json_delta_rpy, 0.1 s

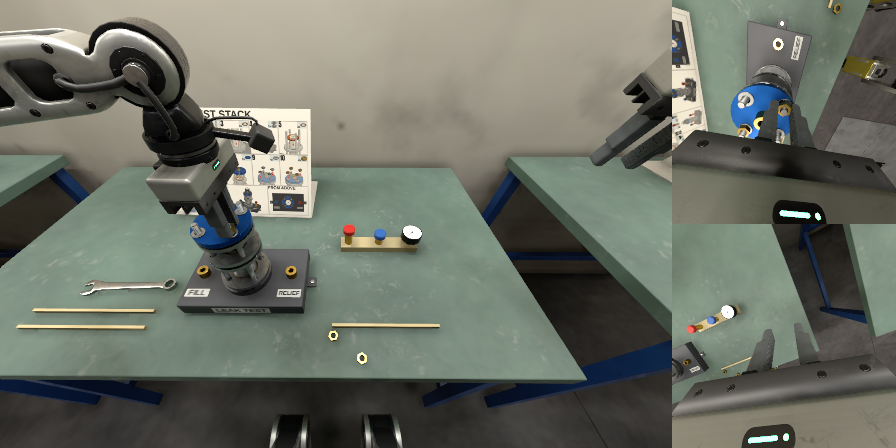R 401 -390 1125, 25 -5 -97, -20 -98 0, 29. L 366 171 1028, 0 0 -100, -100 5 0, 16. Base. Head 0 46. Camera 120 0 1281, 70 0 -72, 0 -100 0

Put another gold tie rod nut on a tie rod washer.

{"left": {"rotation": {"roll": 0.0, "pitch": 0.0, "yaw": -11.2}, "grip": 0.12}}
